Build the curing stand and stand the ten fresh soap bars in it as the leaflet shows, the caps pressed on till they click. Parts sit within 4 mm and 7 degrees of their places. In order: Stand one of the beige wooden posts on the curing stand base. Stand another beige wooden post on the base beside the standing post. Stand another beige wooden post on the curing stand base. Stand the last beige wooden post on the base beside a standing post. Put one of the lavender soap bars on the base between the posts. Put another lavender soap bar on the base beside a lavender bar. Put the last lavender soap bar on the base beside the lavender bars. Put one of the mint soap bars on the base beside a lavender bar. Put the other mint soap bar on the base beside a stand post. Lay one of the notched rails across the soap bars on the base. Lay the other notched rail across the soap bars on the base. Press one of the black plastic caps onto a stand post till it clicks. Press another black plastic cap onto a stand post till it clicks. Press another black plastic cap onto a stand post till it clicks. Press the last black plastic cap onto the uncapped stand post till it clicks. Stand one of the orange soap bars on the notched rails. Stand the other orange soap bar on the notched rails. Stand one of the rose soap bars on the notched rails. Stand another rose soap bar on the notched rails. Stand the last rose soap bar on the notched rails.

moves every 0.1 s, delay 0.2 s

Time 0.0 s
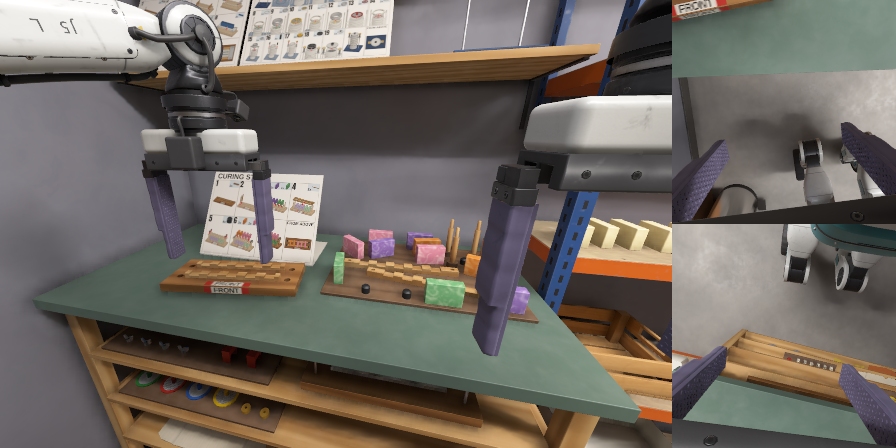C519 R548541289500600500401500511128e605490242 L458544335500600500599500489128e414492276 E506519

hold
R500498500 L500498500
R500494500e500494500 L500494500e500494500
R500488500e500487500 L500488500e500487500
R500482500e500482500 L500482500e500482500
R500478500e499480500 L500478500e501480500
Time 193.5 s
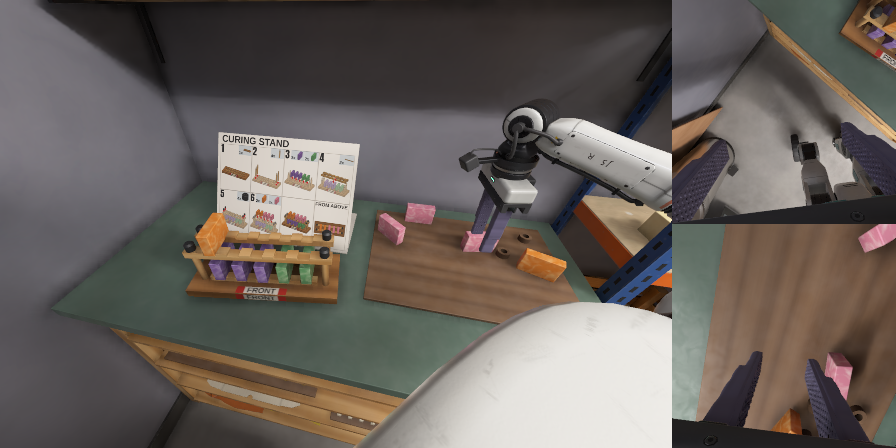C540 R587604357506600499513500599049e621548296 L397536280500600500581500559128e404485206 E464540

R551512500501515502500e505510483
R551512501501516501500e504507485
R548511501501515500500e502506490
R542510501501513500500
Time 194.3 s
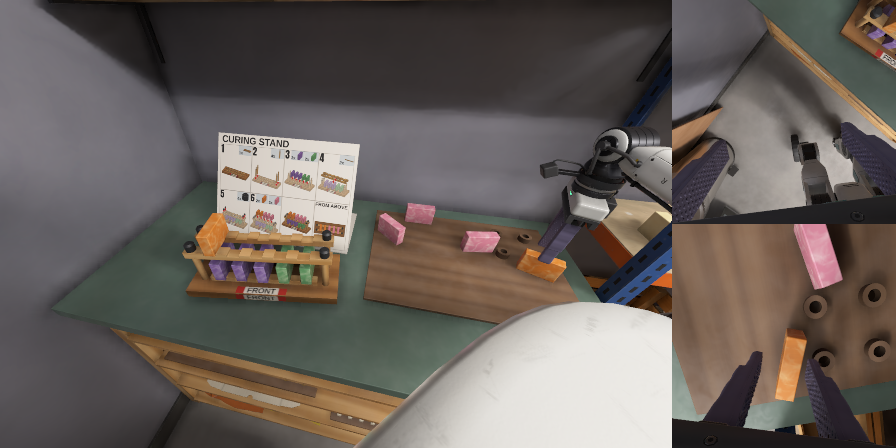C540 R628614358499600500554501584049e626555283 L397537280500600500581500559128e404485206 E464540

R501500500500501500500
hold
hold
hold
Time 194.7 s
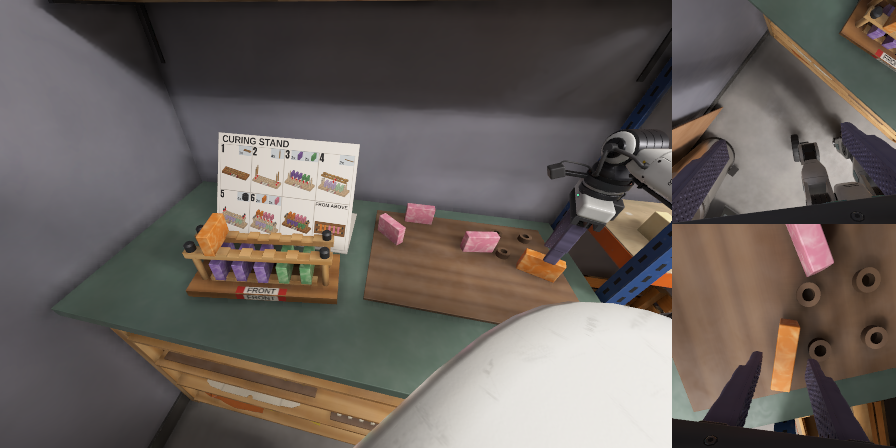C540 R630615358500600500556500583049e626554283 L397537280500600500581500559128e404485206 E464540

R500506501
R499512501
R499518500e499506499
R500520500
R500517500
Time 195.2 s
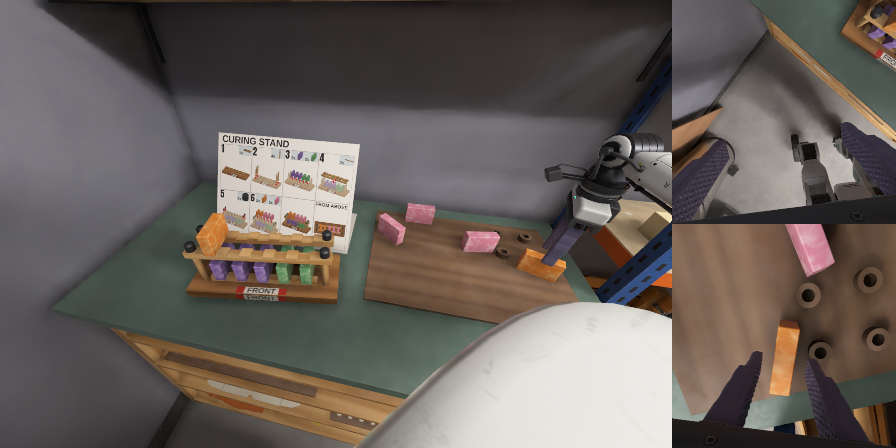C540 R630617358500600500556500583049e626554283 L397537280500600500581500559128e404485206 E464540

R500511500
R500505500
hold
hold
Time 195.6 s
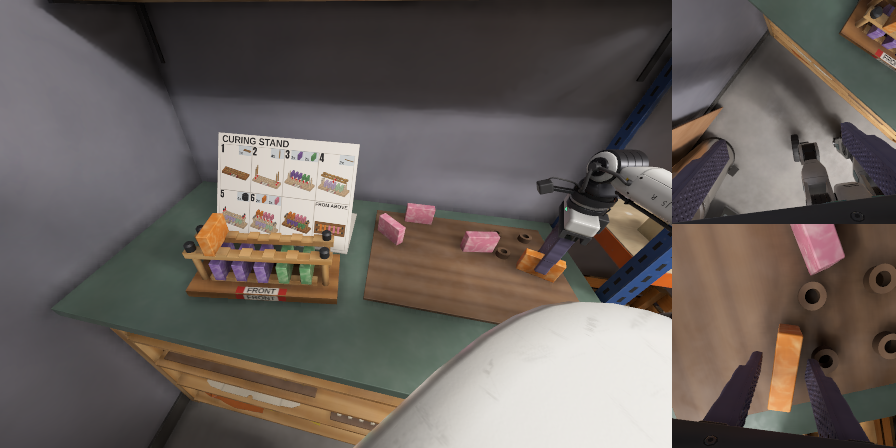C540 R630624358500600500556500583049e625556283 L397537280500600500581500559128e404485206 E464540

R500500500500500500460
R500500500500500500460
R500500500500500500460
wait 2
R500500500500500500472
R500498500
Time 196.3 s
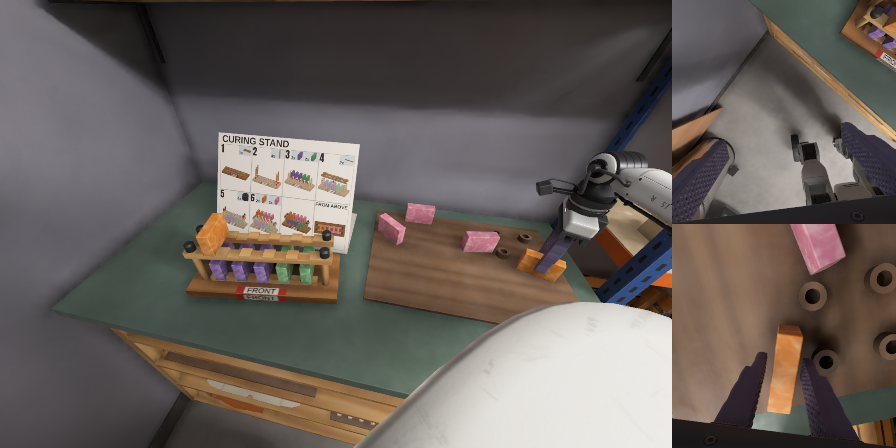C540 R630625358500600500556500583028e625556283 L397537280500600500581500559128e404485206 E464540

R498488500
R493478500500501500500
R477475500500504500500e500500500
R461478500500506500500e499501502
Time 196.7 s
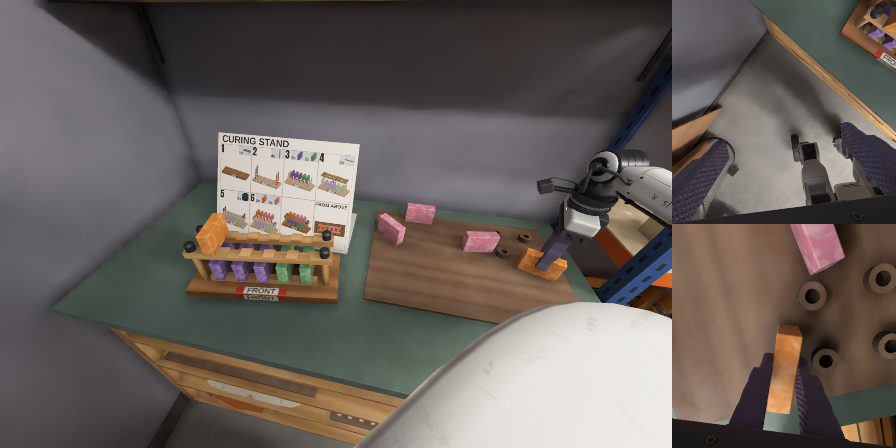C540 R630623358500600500556500583024e625555283 L397536280500600500581500559128e404485206 E464540

R452483500500507500500e499498504
R449486500500508500500e498497509
R448488499499508501500e496497514
R448488499499508501500e495495516
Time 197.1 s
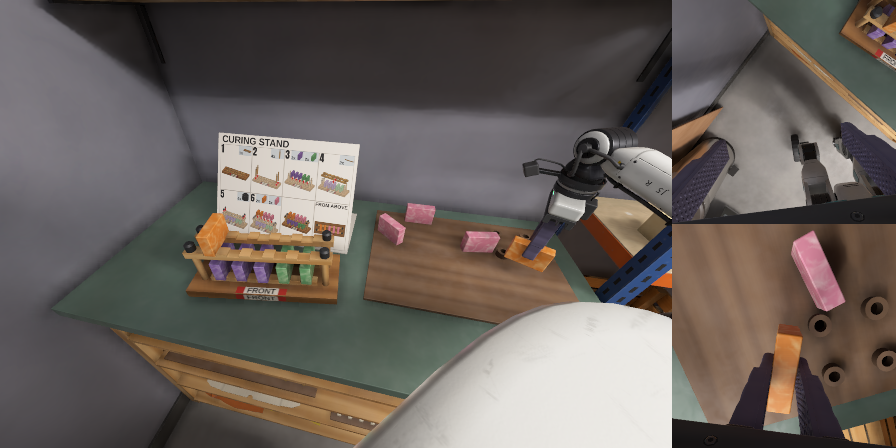C540 R615613358501600501563499578024e625555284 L397537280500600500581500559128e404485206 E464540

R447488500500508501500e494491519
R448488500500509501500e493490521
R448488499500509501500
R448488499500508501500
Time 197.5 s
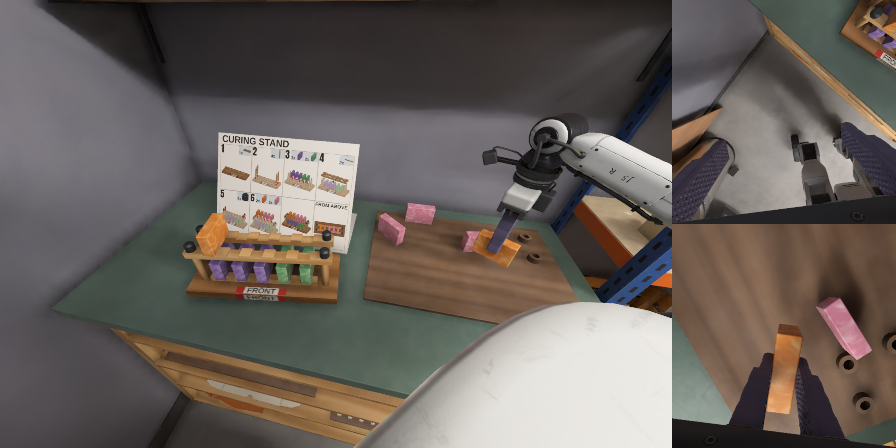C540 R592608358501600500572499569024e623552291 L397536280500600500581500559128e404485206 E464540

R448488500500508501500
R448488500500508500500
R448488500500508500500
R448487499500508501500
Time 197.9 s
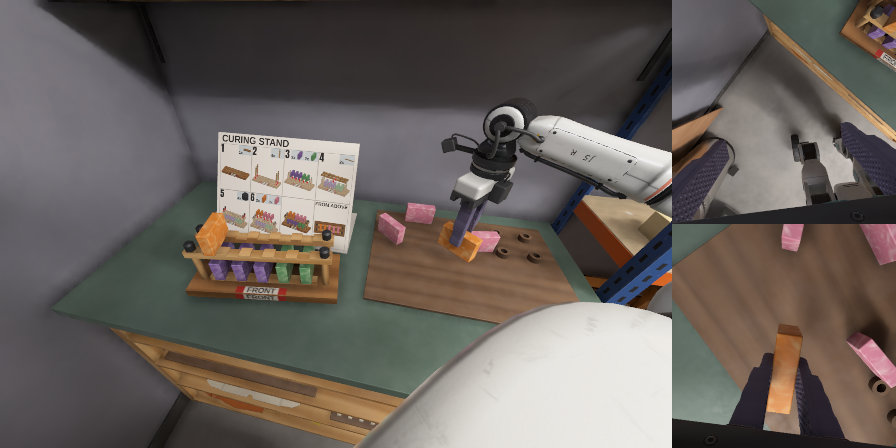C540 R569603357500600500580500559024e618545302 L397536280500600500581500559128e404485206 E464540

R448487499500509501500
R448488500500509501500e469475528
R449488500500508501500e466473526
R449487500500508501500
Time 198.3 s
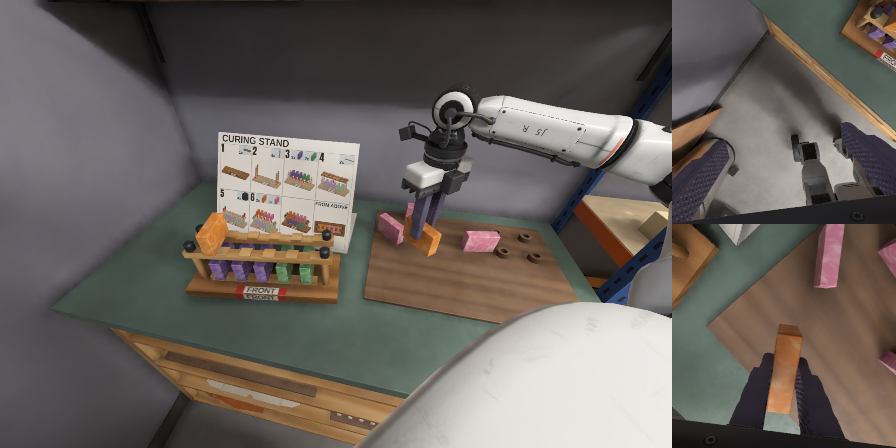C540 R545597357501600500587499548024e607536315 L397536280500600500581500559128e404485206 E464540

R448488500500508501500
R448488500501508501500
R449488499501508500500
R448488499500508500500
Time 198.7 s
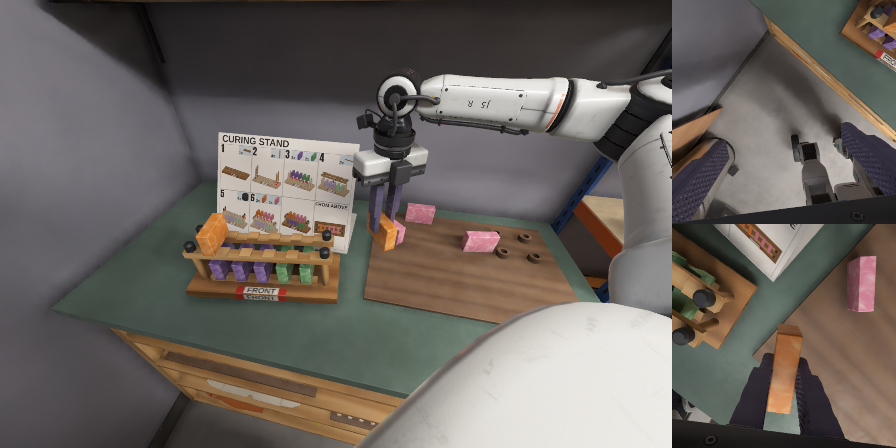C540 R522592356500600499593500537024e591525326 L397536280500600500581500559128e404485206 E464540

R448487500500508501500
R448488500500508501500e454487507
R449488500501508501500e451487504
R449488500501508500500e451491501
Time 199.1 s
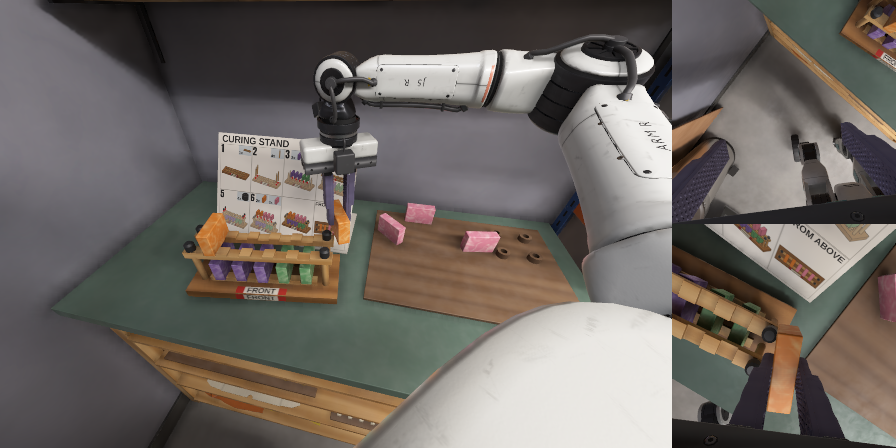C540 R499587356501600499597499525024e570518333 L397536280500600500581500559128e404485206 E464540

R449488500501508500500e449494498
R448488499500508501500e449495494
R448491500501508501500e446498491
R448495500501508501500e446502487
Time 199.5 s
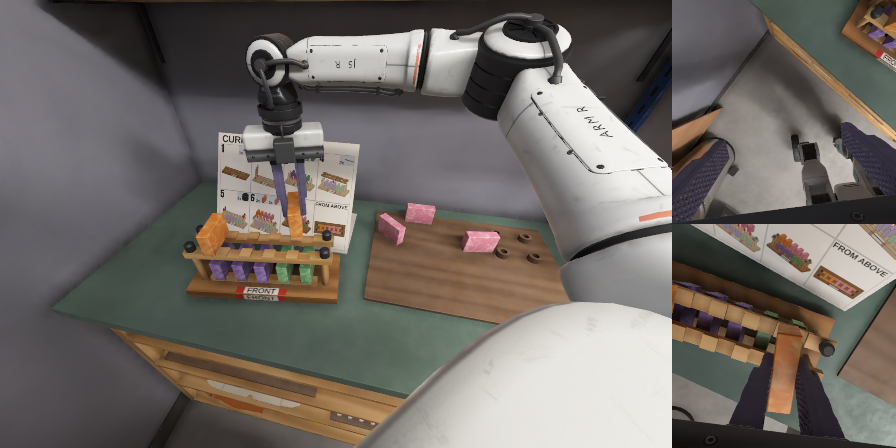C540 R476582356501600500599499512024e547514333 L397536280500600500581500559128e404485206 E464540

R450505500501508501500
R455515500501507501500
R470522501501505500500
R486525502
